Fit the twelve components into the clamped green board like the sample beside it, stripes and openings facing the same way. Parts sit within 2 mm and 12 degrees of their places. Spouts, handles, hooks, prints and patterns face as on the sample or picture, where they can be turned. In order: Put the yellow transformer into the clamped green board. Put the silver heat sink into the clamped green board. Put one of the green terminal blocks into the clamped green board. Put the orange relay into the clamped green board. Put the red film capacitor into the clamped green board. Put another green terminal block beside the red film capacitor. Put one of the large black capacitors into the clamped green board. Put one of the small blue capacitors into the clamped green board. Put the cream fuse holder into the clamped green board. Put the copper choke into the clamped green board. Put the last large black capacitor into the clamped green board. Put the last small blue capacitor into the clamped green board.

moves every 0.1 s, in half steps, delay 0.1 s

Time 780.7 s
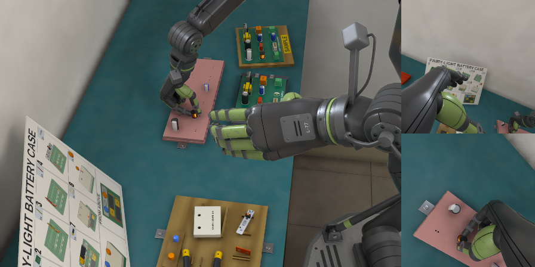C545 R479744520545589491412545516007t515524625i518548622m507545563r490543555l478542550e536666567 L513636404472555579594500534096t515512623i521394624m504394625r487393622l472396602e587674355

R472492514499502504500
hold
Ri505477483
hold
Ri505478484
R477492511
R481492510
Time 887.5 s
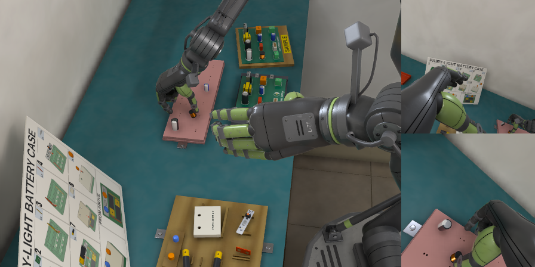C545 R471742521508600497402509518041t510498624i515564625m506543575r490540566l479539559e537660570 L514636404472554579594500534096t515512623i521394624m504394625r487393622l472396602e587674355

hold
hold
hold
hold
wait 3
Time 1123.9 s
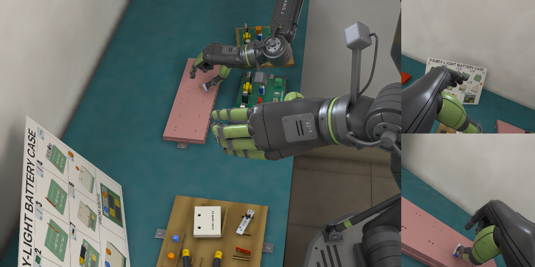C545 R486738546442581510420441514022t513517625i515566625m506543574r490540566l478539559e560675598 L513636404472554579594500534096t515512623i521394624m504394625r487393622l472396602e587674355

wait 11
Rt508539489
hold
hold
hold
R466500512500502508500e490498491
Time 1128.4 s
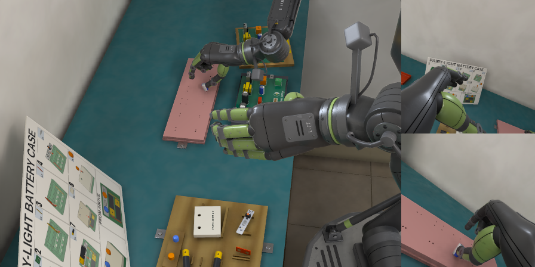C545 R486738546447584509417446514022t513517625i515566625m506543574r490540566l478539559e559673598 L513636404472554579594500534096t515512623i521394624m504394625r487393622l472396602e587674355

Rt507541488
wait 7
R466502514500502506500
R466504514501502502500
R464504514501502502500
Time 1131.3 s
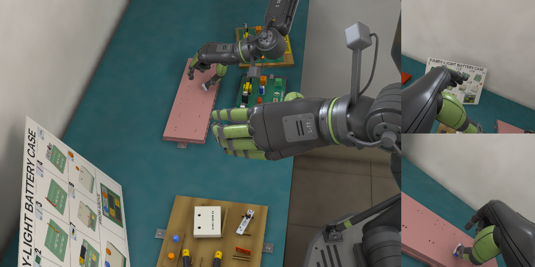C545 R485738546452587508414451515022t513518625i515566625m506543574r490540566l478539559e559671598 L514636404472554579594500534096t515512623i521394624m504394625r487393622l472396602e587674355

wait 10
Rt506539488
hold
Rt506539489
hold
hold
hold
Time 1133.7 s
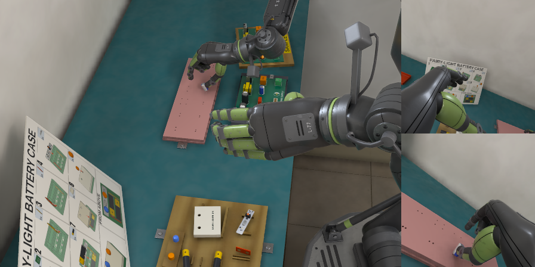C545 R485738546454588508413453516022t513517625i515566625m506543574r490540566l478539559e559671598 L513636404472554579594500534096t515512623i521394624m504394625r487393622l472396602e587674355

R467506517501502504500
hold
R469506515
hold
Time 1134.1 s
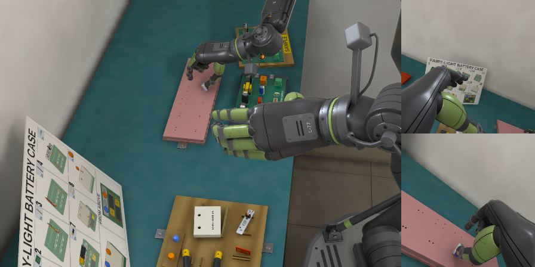C545 R485738546457590507411456516023t513517625i515566625m506543574r490540566l478539559e559670598 L514636404472554579594500534096t515512623i521394624m504394625r487393622l472396602e587674355

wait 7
Rt505540488
hold
hold
hold
hold
hold
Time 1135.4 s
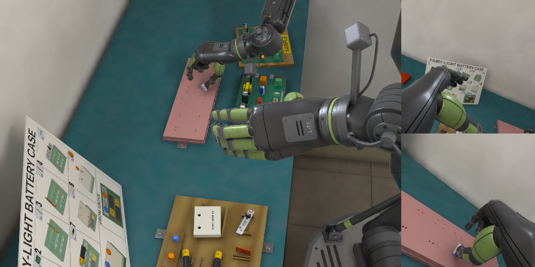C545 R485738546457590507411456516022t513517625i515566625m506543574r490540566l478539559e559670598 L513636404472554579594500534096t515512623i521394624m504394625r487393622l472396602e587674355

hold
hold
hold
hold
Rt506540488
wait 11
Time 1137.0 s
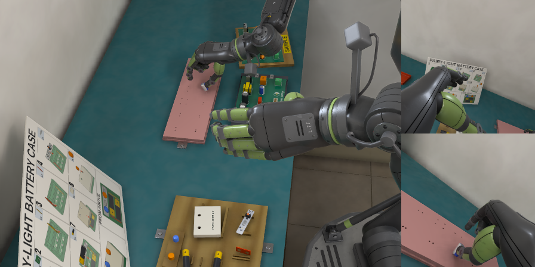C545 R485738546457590507412456516022t513517625i515566625m506543574r490540566l478539559e559670598 L513636404472554579594500534096t515512623i521394624m504394625r487393622l472396602e587674355

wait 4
R476506515
R480506514
R485504511
R485504511
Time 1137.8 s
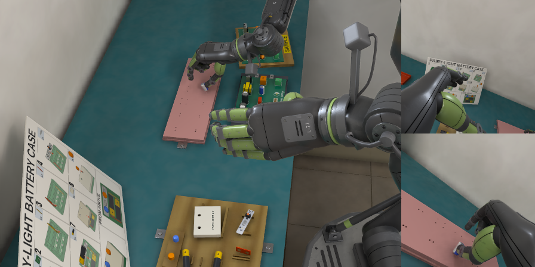C545 R485739546457590507412456516019t514520624i515566625m506543574r490540566l478539559e559670598 L513636404472555579594500534096t515512623i521394624m504394625r487393622l472396602e587674355

R483502510
Rt504534489
hold
hold
Rt504532490
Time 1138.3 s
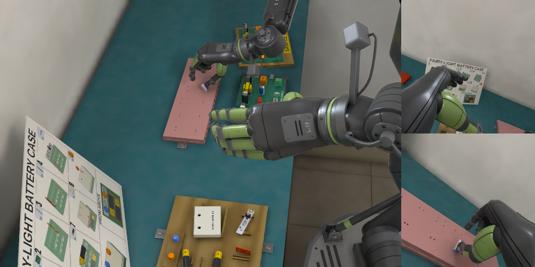C545 R486739546456589507412455516016t515524624i515566625m506543574r490540566l478539559e560671599 L513636404472554579594500534096t515512623i521394624m504394625r487393622l472396602e587674355

hold
hold
Rt503531490
Rt503531491
Rt503530491
hold
hold
Rt503530491
hold
hold
hold
Rt503530491
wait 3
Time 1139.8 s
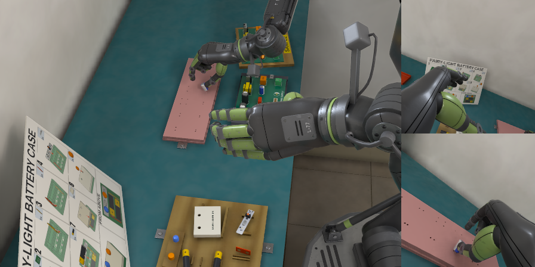C545 R486739546456589507412455516016t514524625i515566625m506543574r490540566l478539559e560671599 L513636404472554579594500534096t515512623i521394624m504394625r487393622l472396602e587674355

hold
hold
hold
Rt503529491
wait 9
Rt502529492
hold
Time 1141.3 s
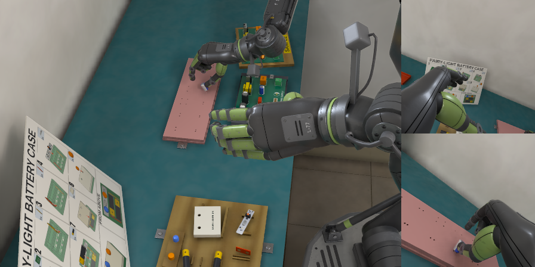C545 R486739546456589507412455516016t514524625i515566625m506543574r490540566l478539559e560671599 L513636404472554579594500534096t515512623i521394624m504394625r487393622l472396602e587674355

hold
hold
hold
hold
Rt503530491
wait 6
Rt503531490
hold
hold
hold
R483500510
R489500510t504531490
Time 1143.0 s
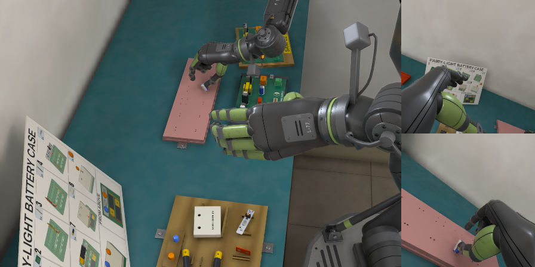C545 R486739546456589507412455516015t514524625i515566625m506543574r490540566l478539559e560671599 L513636404472554579594500534096t515512623i521394624m504394625r487393622l472396602e587674355

R492498508
R494496507
R495494505
R497492503
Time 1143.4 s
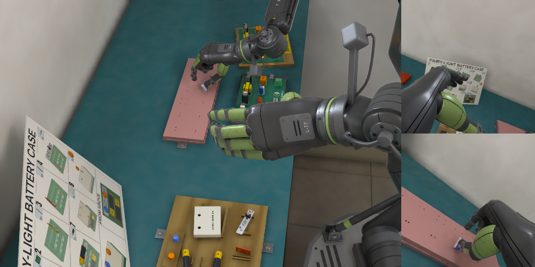C545 R487739546455589508412455516010t515530624i515566625m506543574r490540566l478539559e561671599 L513636404472555579594500534096t515512623i521394624m504394625r487393622l472396602e588674355

R497492503t502523491
R497498505t502517493
R502502500t499488504
Rt498478508
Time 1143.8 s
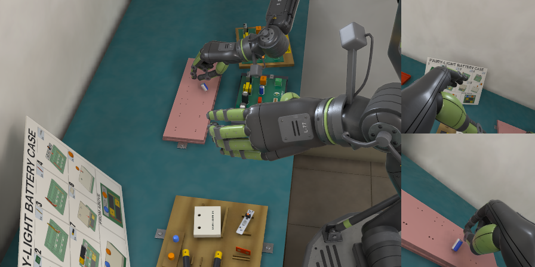C545 R487738546454588508413453516000t517553616i515566625m506543574r490540566l478539559e561671600 L512636404472555579594500534096t515512623i521394624m504394625r487393622l472396602e588674355

Rt498478507
Rt499487504
Rt499490502
Rt500490502
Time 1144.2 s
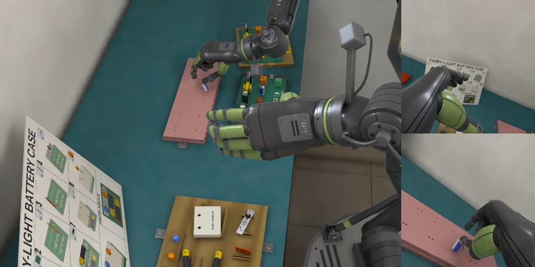C545 R487738546453588508414453516004t515535622i515566625m506543574r490540566l478539559e561671600 L512636404472555579594500534096t515512623i521394624m504394625r487393622l472396602e588674355

Rt500489502
Rt499488503
Rt499488503
Rt499487503
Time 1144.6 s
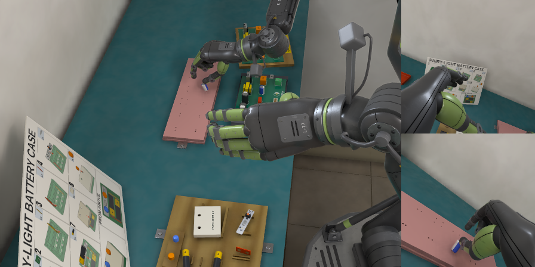C545 R487738546453588508414452516006t515533623i515566625m506543574r490540566l478539559e561671600 L512636404472555579594500534096t515512623i521394624m504394625r487393622l472396602e588674355

Rt499486503
Rt499486502
Rt499485502
Rt500484502
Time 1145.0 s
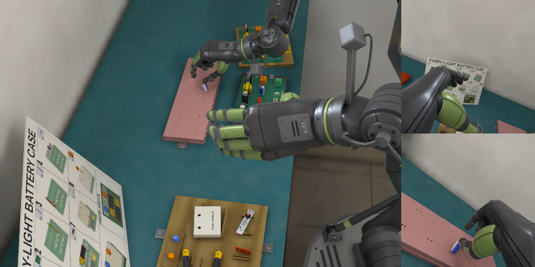C545 R487737546453588508414452516007t515532624i515566625m506543574r490540566l478539559e561671600 L512636404472555579594500534096t515512623i521394624m504394625r487393622l472396602e588674355

hold
Rt500483502
hold
Rt499483502
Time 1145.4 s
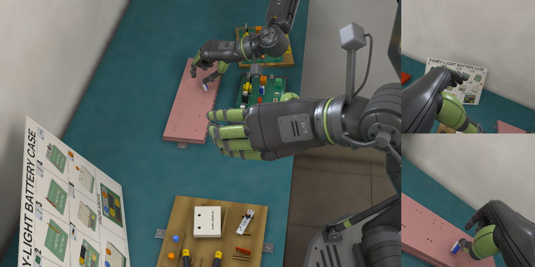C545 R487737546453588508414452516008t515531624i515566625m506543574r490540566l478539559e561671600 L512636404472555579594500534096t515512623i521394624m504394625r487393622l472396602e588674355

Rt499483502
Rt499482502
hold
hold
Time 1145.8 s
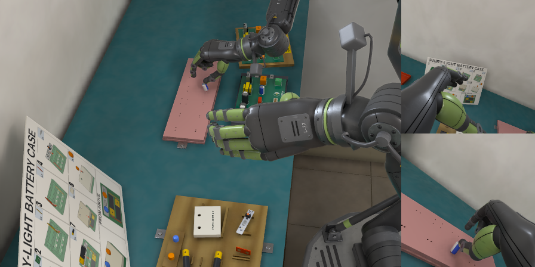C545 R487737546453588508414452516010t515530624i515566625m506543574r490540566l478539559e561671600 L512636404472555579594500534096t515512623i521394624m504394625r487393622l472396602e588674355

hold
Rt500482502
Rt500482503
Rt500481503
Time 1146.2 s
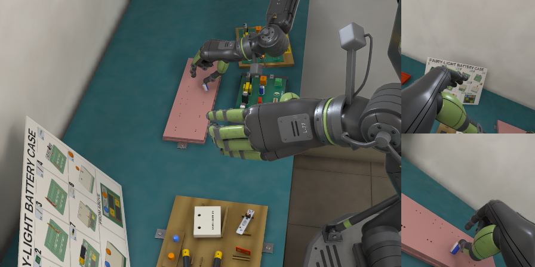C545 R487737546453588508414452516010t515529624i515566625m506543574r490540566l478539559e561671600 L512636404472555579594500534096t515512623i521394624m504394625r487393622l472396602e588674355

hold
hold
hold
hold
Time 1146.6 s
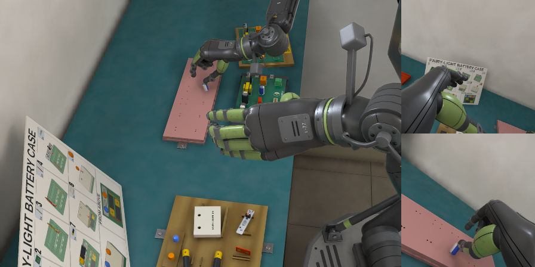C545 R487736546453588508414452517011t515529625i515566625m506543574r490540566l478539559e561671600 L512636404472555579594500534096t515512623i521394624m504394625r487393622l472396602e588674355

Rt500481501
hold
hold
hold
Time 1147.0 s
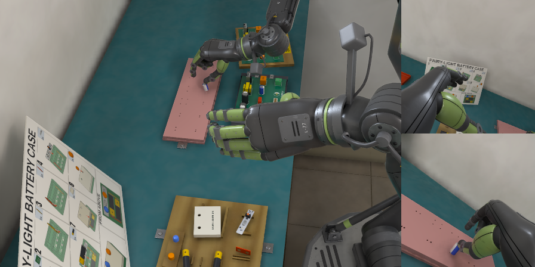C545 R487736546453588508414452517011t515528625i515566625m506543574r490540566l478539559e561671600 L512636404472555579594500534096t515512623i521394624m504394625r487393622l472396602e588674355

Rt499482501
hold
hold
hold
